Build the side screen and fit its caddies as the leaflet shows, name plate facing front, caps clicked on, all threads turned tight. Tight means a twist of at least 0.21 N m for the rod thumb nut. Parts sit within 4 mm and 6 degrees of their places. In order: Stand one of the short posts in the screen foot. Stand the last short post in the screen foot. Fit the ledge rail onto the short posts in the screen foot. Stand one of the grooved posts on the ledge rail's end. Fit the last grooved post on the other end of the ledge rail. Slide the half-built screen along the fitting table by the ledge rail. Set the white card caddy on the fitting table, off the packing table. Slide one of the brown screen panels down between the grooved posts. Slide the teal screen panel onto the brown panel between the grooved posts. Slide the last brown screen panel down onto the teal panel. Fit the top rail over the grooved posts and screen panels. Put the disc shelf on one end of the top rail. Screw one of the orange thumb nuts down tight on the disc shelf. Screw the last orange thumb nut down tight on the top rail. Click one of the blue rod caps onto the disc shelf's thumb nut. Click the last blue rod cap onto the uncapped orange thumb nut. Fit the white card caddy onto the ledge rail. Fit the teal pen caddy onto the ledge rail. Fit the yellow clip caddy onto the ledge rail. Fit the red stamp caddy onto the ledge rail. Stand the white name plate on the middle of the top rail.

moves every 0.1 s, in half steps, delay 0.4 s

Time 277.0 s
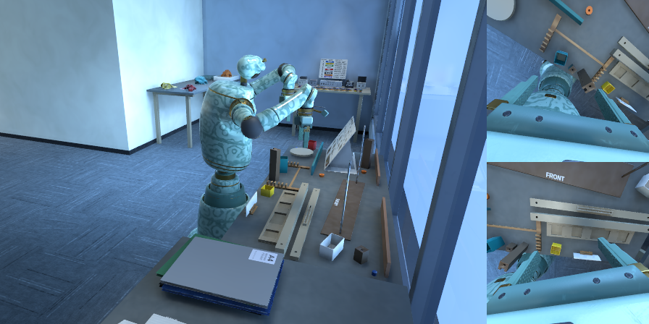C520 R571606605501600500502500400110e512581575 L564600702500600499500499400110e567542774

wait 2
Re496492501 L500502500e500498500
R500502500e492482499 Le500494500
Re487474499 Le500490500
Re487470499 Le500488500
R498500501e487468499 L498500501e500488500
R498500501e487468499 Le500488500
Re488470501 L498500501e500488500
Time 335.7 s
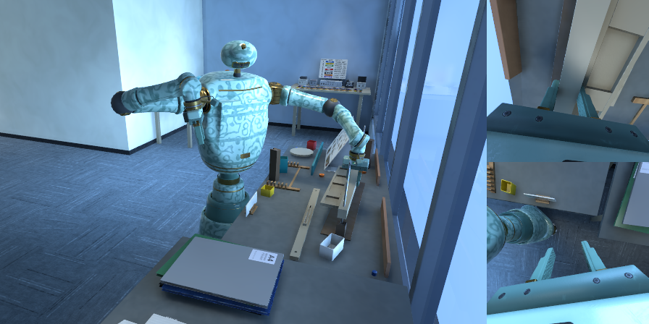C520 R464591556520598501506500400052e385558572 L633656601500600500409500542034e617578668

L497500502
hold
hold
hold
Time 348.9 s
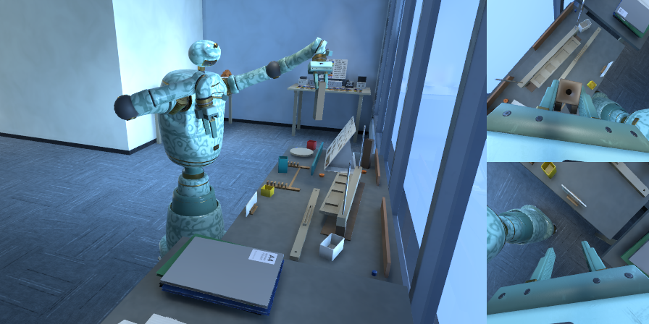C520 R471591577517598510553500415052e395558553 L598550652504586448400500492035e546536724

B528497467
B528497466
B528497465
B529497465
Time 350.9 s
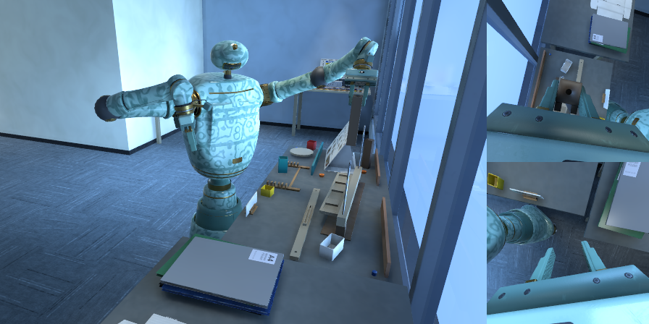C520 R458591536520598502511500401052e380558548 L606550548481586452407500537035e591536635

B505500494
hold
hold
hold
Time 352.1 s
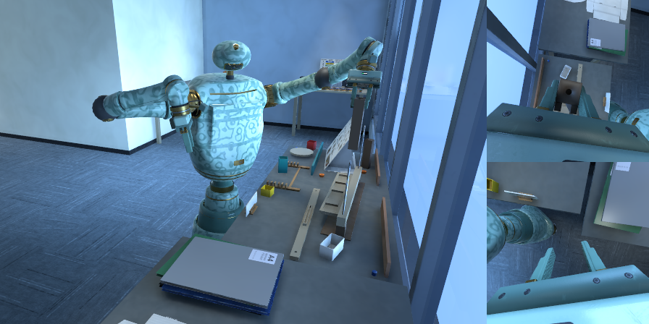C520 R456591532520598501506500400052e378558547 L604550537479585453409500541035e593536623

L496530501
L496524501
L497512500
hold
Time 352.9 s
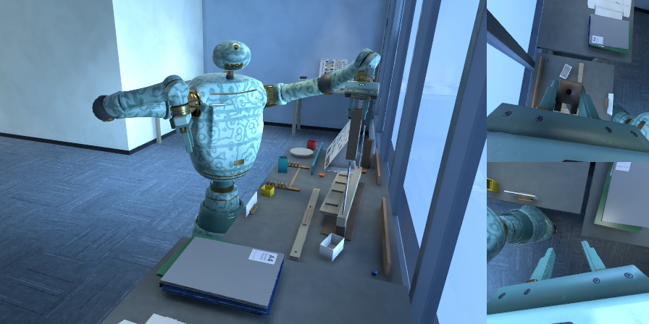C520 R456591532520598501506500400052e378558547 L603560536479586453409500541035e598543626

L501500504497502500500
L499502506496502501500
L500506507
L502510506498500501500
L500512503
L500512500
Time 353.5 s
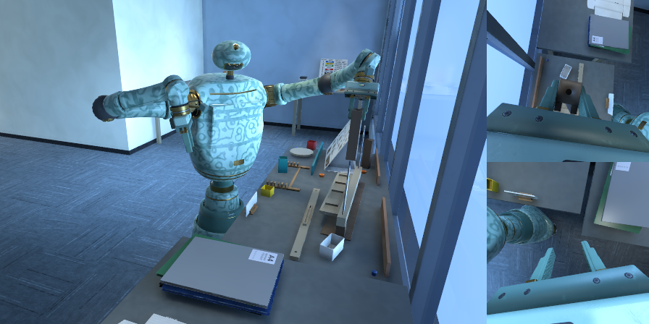C520 R456591532520598501506500400052e378558547 L603560536478585452409501542035e598543626

L498508501
L500506503
L501502504
hold
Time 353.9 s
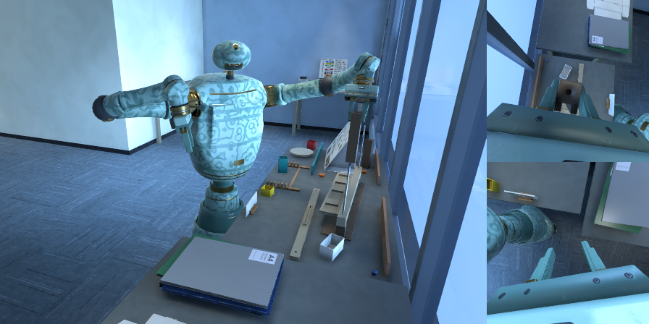C520 R456591532520598501506500400052e378558547 L603563537478584451409500542035e601546629

hold
L500508503
L500522503
L500542503
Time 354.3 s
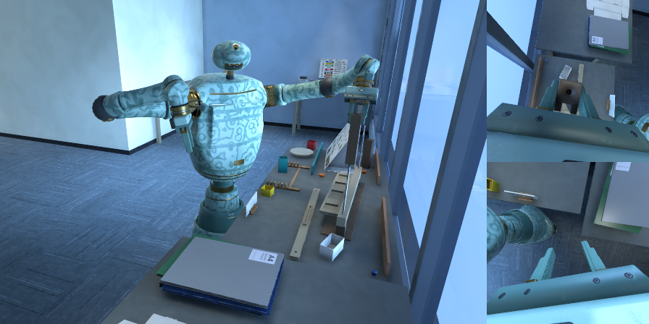C520 R456591532520598501506500400052e378558547 L603564537477584450409500542035e601546629

L501556504
L501570504
L501578504e513536511
L501580504e511536512
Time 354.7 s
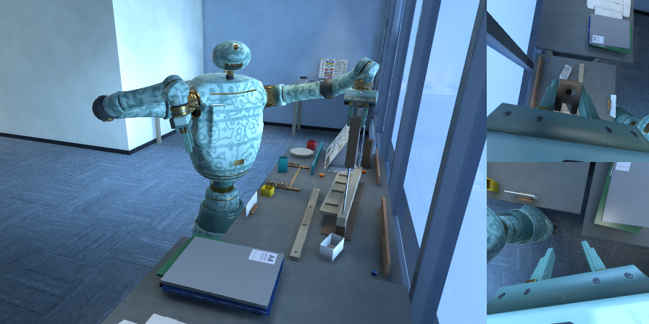C520 R456591532520598501506500400052e378558547 L603569537478584450409500542035e602549630

L501580504e508536511
L501582504
L501584504
L502584506
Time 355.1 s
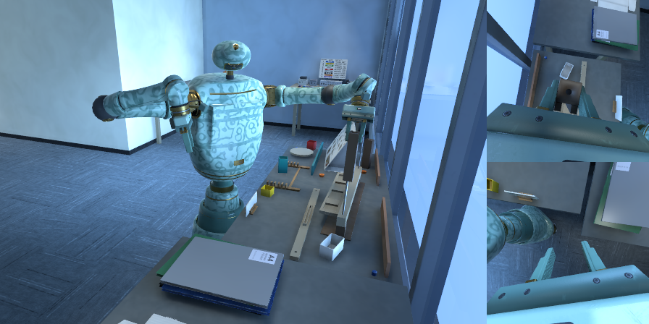C520 R456591532520598501506500400052e378558547 L603585536478584450409501542035e605558633

L502580506
L502570506
L502558506
L502542506
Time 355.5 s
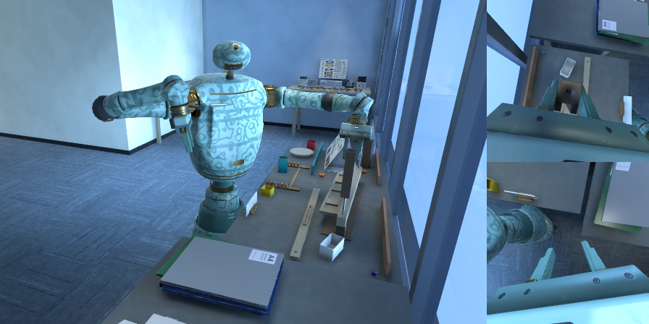C520 R456591532520598501506500400052e378558547 L603603536478584451409500542035e606567634

L503530508
L503516508
L505508506
hold
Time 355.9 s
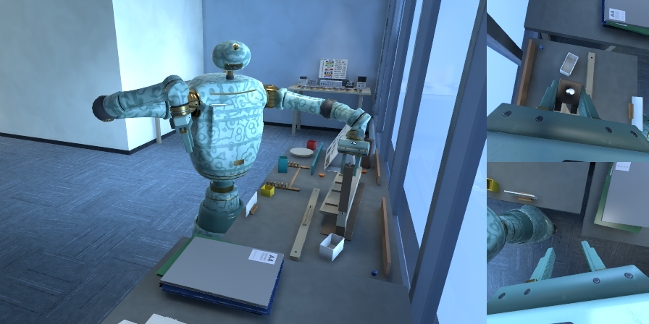C520 R456591532520598501506500400052e378558547 L603615536478584451409500542035e606573635

hold
L504500505500500500516
hold
hold
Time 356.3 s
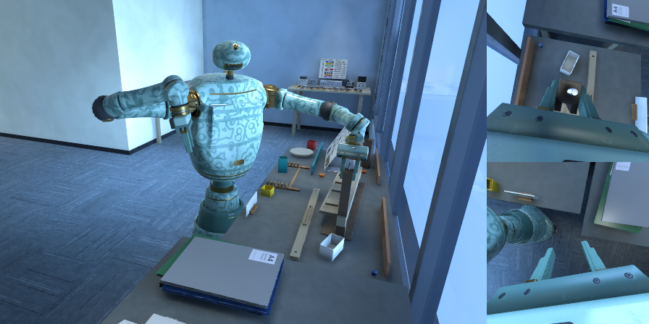C520 R456591532520598501506500400052e378558547 L603619536478584451409501542035e606575635

hold
hold
hold
hold
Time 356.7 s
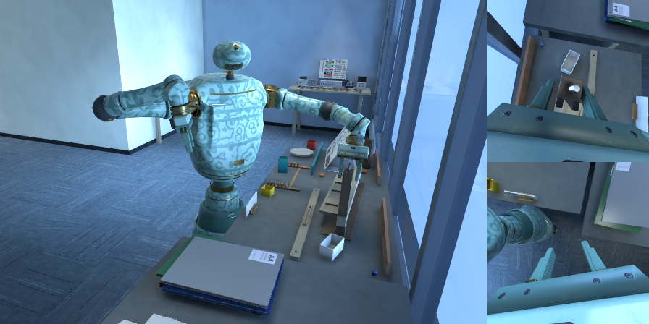C520 R456591532520598501506500400052e378559547 L604619537478584451409501542051e606575635

hold
hold
hold
L500498500
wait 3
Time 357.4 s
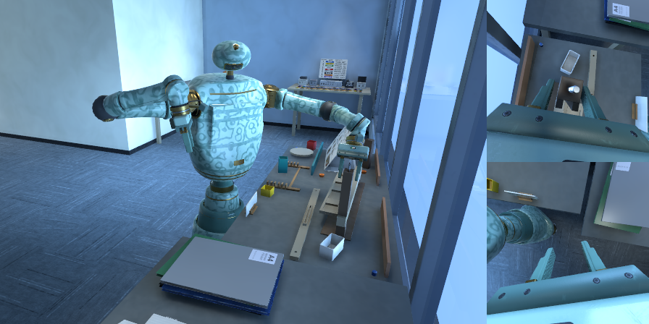C520 R456591532520598501506500400052e378559547 L604619536478584451409501542051e606575635

L501494502
L501486504
L504472509
L505460514
L507448517
L507442517e509464513
L507444517
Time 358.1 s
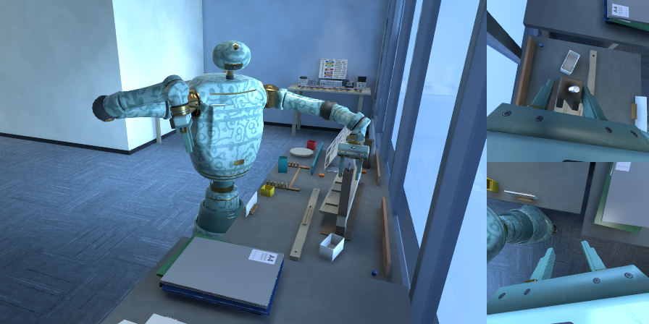C520 R456591532520598501506500400052e378559547 L604617536478584451409501542051e606575635

L506454515
L505468511
L503480508
hold
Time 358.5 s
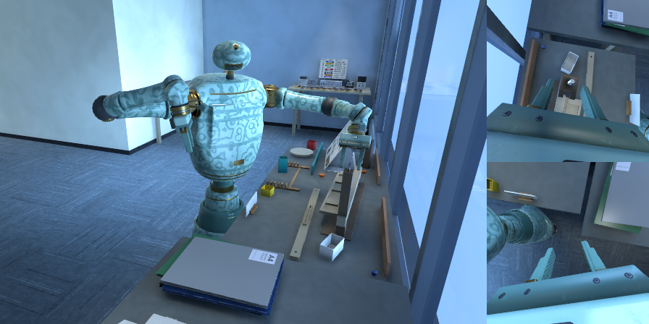C520 R456591532520598501506500400052e378559547 L605607540478584451409501542051e608569638

L498496501
hold
hold
hold
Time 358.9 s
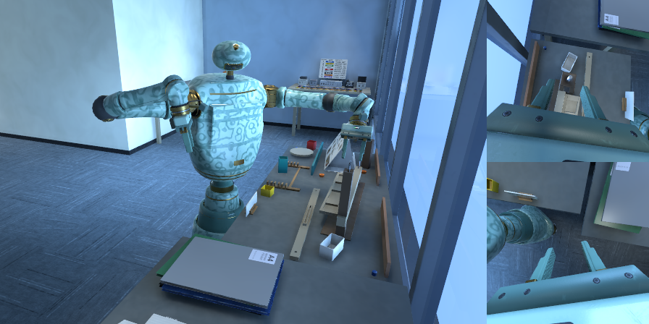C520 R456591532520598501506500400052e378559547 L607600542478584451409501542051e609565640

B499502499
B496505499
B492509498
B489513497
B486517495
B482520494
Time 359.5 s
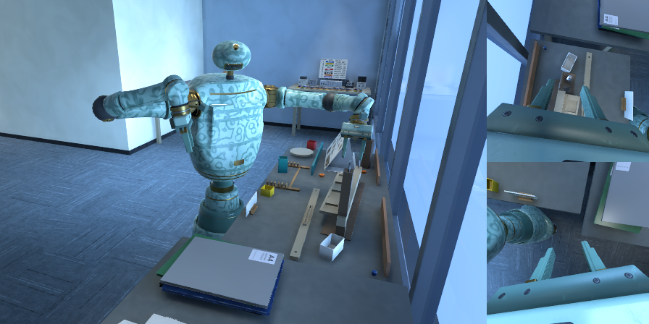C520 R456591532520598501506500400052e378559548 L606600542478584451409501542051e609565640

B479524494
B477527493
B475530492
B472533491
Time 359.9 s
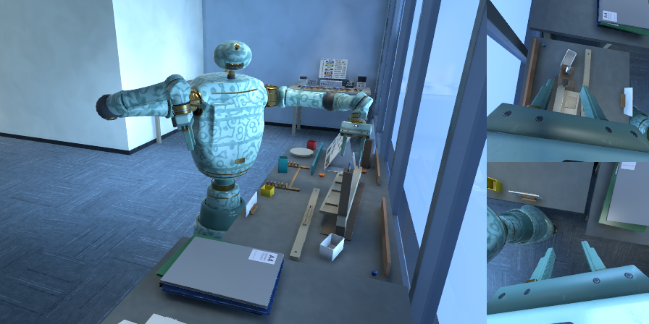C520 R457591539520598501505500400052e379559555 L607600548477584451410501543051e610565645

B470535491
B468538490
B466540489
B464542489
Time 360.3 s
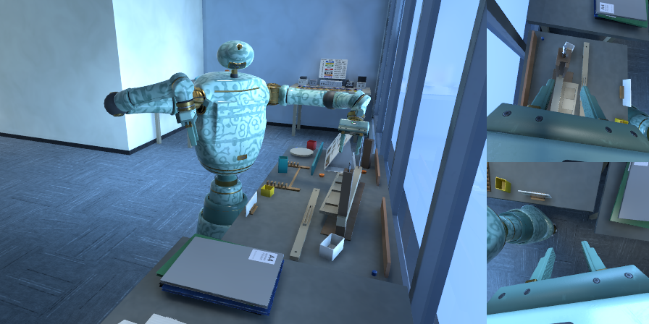C520 R458591556520598500503500400052e381559577 L609600561476584452411501545051e615565661

B463543489
B463544489
B463545488
B462545488
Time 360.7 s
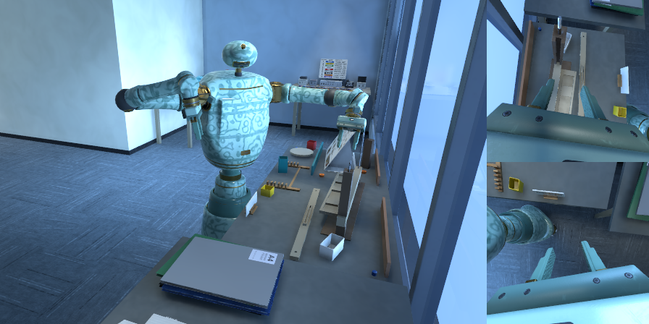C520 R460591575520598500500500400052e383559595 L611600576475584452412501547051e619565673

B462545488
B462545488
B462544488
B463543489
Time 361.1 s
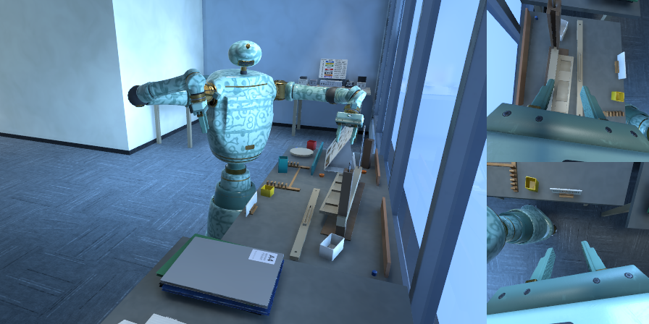C520 R464591602520598499496500400052e388559628 L615600597473584453414501550051e627565697

B465542489
B466540490
B468538490
B470536491
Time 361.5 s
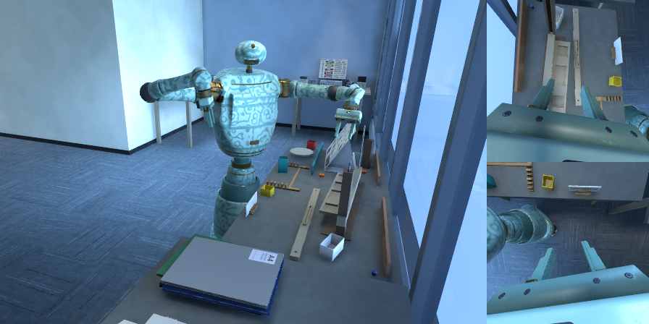C520 R468591624520598498493500400052e392559649 L618600614472584454415501553051e633565711

B472533491
B474530492
B476527493
B479524494
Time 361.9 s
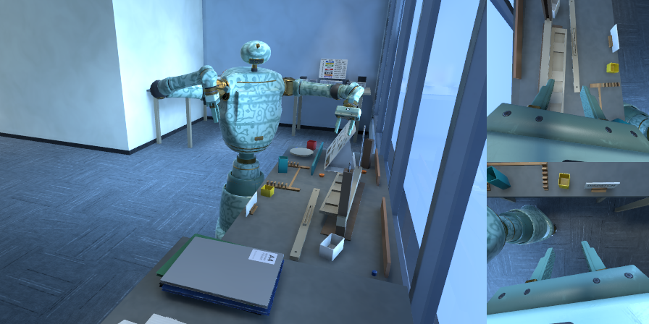C520 R473591648520598498489500401052e399559678 L623600634470584455417501556051e642565731

B482521494
B486517495
B489514496
B492510498
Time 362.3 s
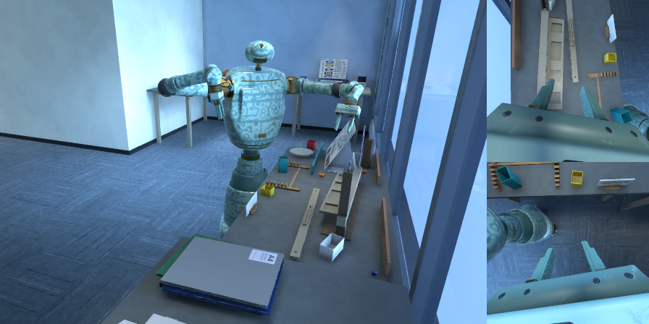C520 R477591663519598497488500401052e403559692 L626600645469584456418501558051e646565741

B495506499
hold
hold
hold
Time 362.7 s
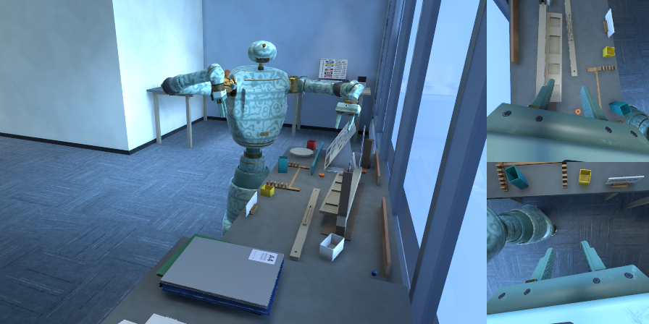C520 R479591672519598497486500401052e406559702 L628600652469584456419501559051e650565748

hold
hold
L506494508500500500520
L513490515500500500523
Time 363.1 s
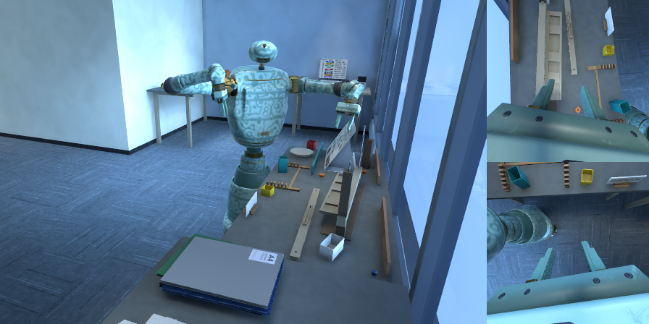C520 R480591674519598497486500401052e406559705 L629600654469584456419501559051e651565749

L527482530
L540478545
L554476560500502500500
L564480570
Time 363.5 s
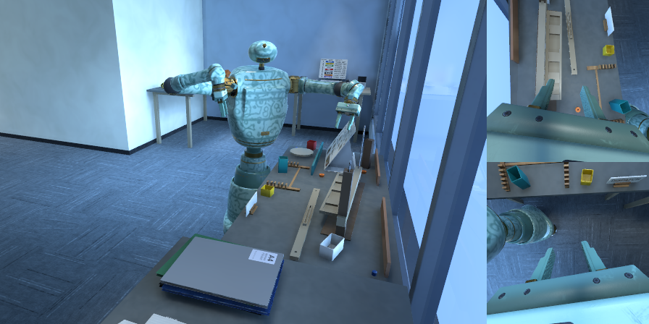C520 R480591674519598497486500401052e406559704 L629599654469584456419501559055e651565750

L571486577503502500500
L572492581503504500500
L573498583
L573500583502504499500
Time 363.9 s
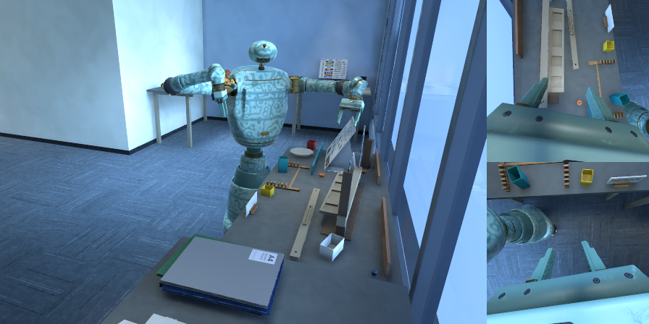C520 R480591674519598497486500401052e406559704 L637595663469584456419501559074e656564758

L573500583503504500500
L573500583501504502500
L574500584
L574500584502504499500
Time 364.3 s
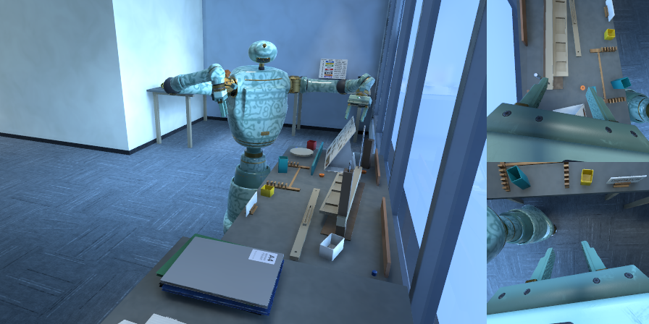C520 R480591674520598497486500401052e406559704 L652594680468585457421501561074e661564773

L573500583
L572498581503504500500e500490540
L572500581
L571504580
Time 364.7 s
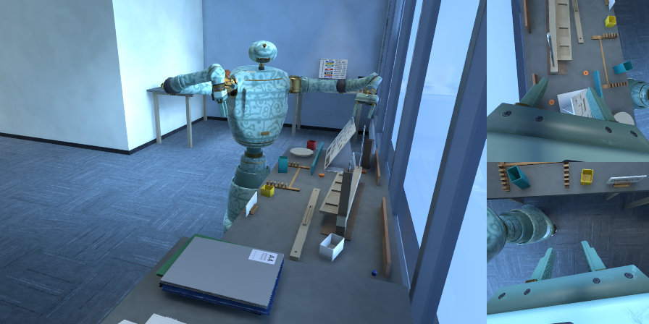C520 R480591674519598497486500401052e406559704 L670594700467585458422501563074e663565790

L563520573502502499500
L552534561500504500500
L539556546
L530576535
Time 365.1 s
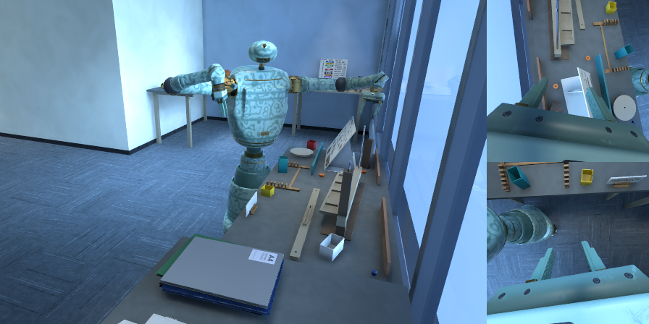C520 R480591674519598497486500401052e406559704 L685594717466585460424500564074e663564797

L522590526502500499500
L515596521
L512588516
L509572513
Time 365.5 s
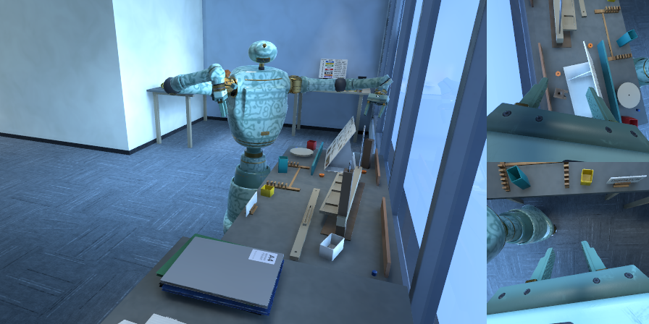C520 R480591674519598497486500401052e406559704 L695601728465585460425500566074e663565800

L505550511
L503530508500502500500
L501514502
L500504500
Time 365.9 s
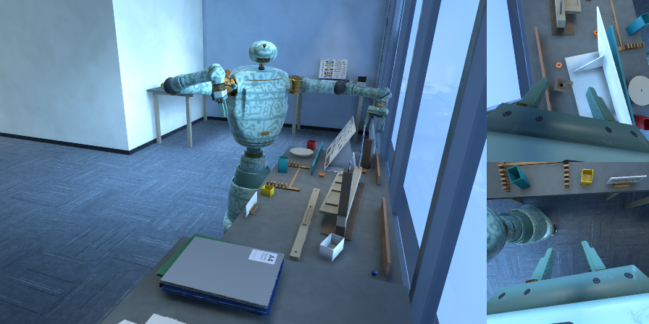C520 R480591674519598497486500401052e406559704 L699620732465585460425500566074e663570801

hold
hold
hold
L498506497500502500500
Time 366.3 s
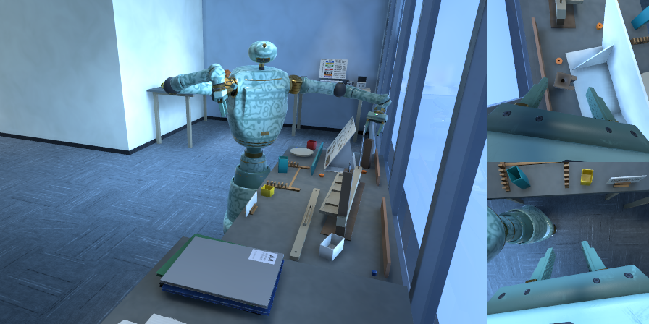C520 R480591674519598497486500401052e406559704 L700628733465585461425500567074e662573799

L495514494499504498500
L493526488497508500500
L491536487497508500500
L491540487497506500500
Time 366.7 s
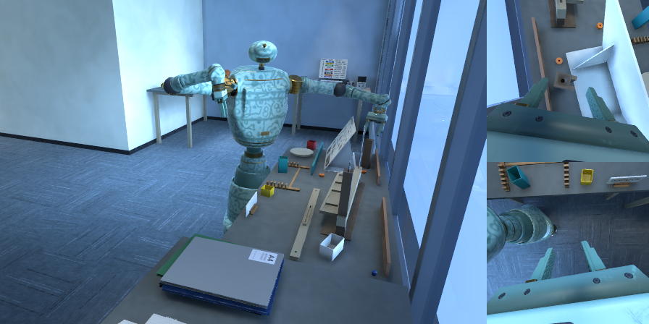C520 R480591674519598497486500401052e406559704 L700628733465585461425500567074e662573799

L491540491499504498500e501508487
L491536491
L494530495500500500500
L495524496
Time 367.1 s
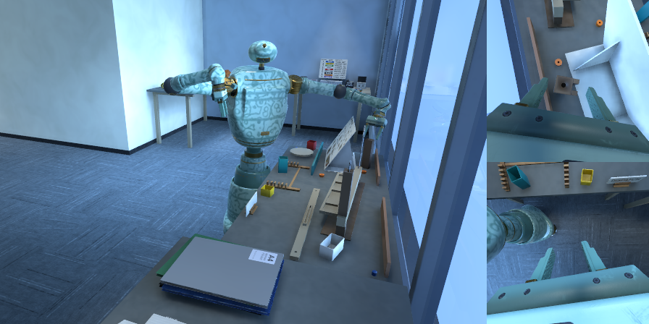C520 R480591674519598497486500401052e406559704 L698636731463585461429502571074e662576796

L498516497
L499506498
hold
hold
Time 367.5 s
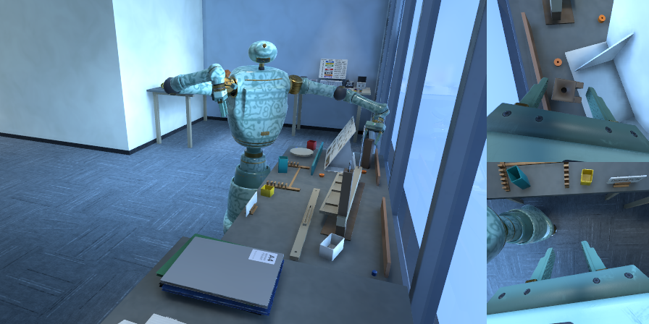C520 R480591674519598497486500401052e406559704 L696643729463585462430502571074e662578794

hold
L500498500500500500460
L500498500500500500460
L500500500500500500460
L498500501500500500490
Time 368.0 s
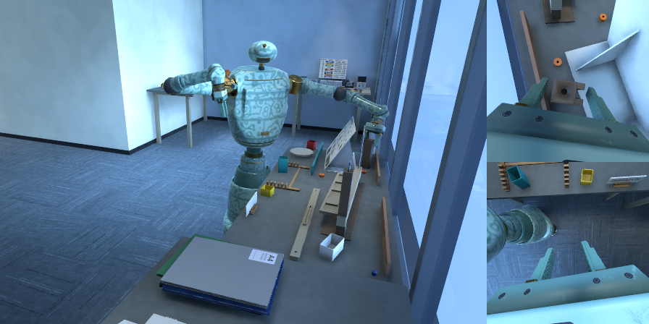C520 R480591674519598497486500401052e406559704 L696644729463585461430502571074e662578793

L498500501500500500490
L500500500500500500490
hold
hold
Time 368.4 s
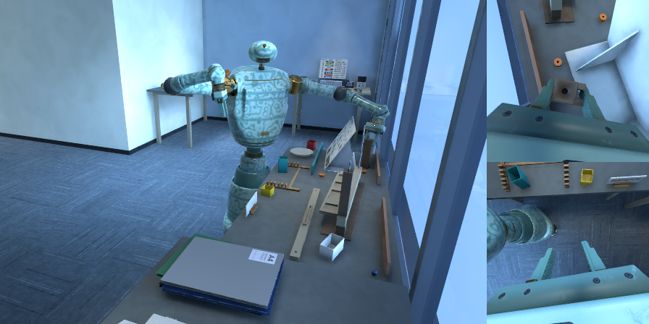C520 R480591674519598497486500401052e406559704 L696643729463585461430502571047e662578793

hold
hold
L500492500
L500482500
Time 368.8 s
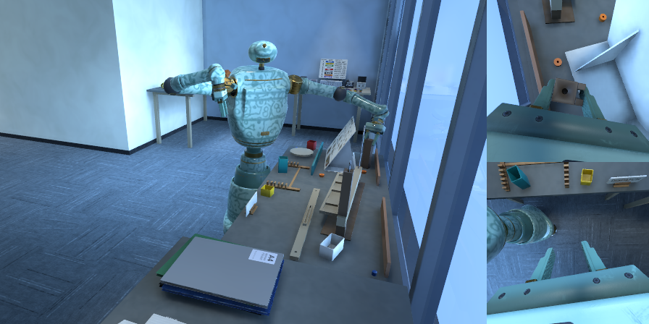C520 R480591674519598497486500401052e406559704 L696643729463585461430502571047e662578793

L500466500
L499450498500498500500
L496430495500494500500
L496414488500492500500
L491404481500486500500
L488400474497482500500
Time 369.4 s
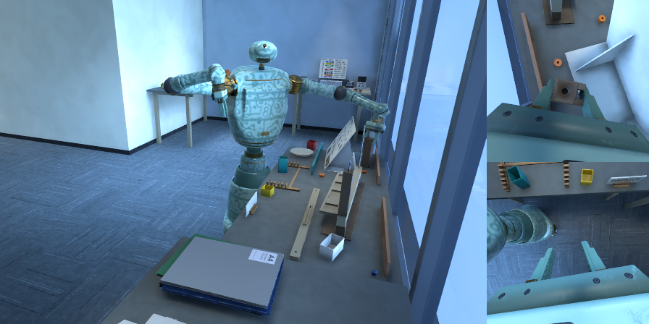C520 R480591674519598497486500401052e406559704 L696640729463585462430502571047e662577795

L486396471497478500500
L485392469500478500500
L486392468500476500500
L486392468497476500500
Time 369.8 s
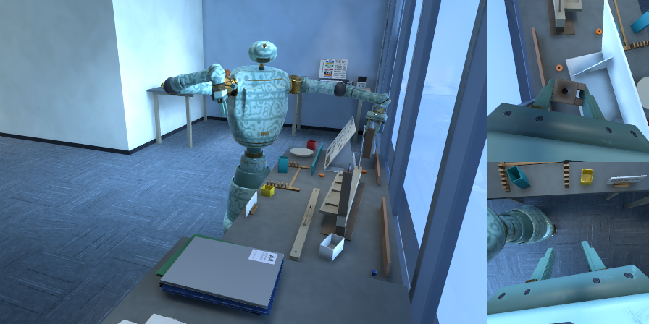C520 R480591674519598497486500401052e406559704 L695621726467585459424501565047e663570800

L485392469498476501500
L485392469500476500500e502468479
L486392468499476498500e501464474
L486392468497476500500e501464467
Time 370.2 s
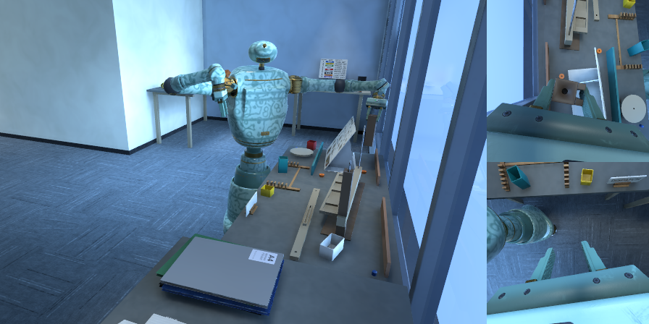C520 R480591674519598497486500401052e406559704 L692599719474585454414501551047e663565801

L485400469498476501500e500466466
L484410467500474500500e494464465
L483430463499472498500
L482448461499468498500
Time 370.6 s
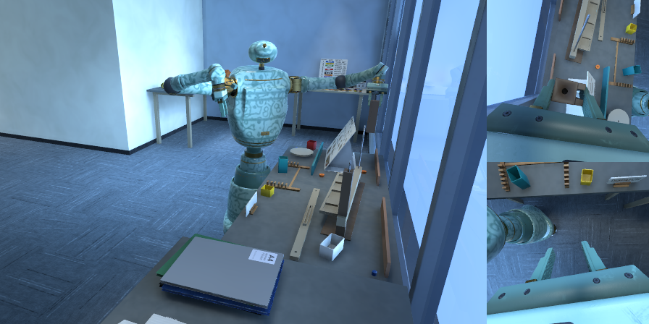C520 R480591674519598497486500401052e406559704 L689576713483585450406502535047e663558795

L479470458499466498500
L478486457497464500500
L478496457498462501500
L476496458500462500500
